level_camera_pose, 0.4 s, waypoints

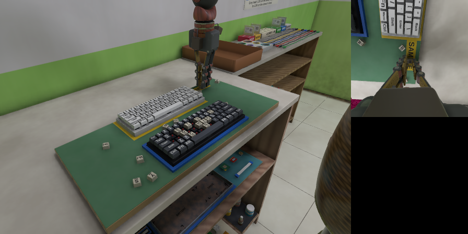R 87 319 725, 0 100 0, -75 0 66, 14. Camera 364, -2 54 84, 100 3 0
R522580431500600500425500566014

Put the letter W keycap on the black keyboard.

R520571427500600500425500566013
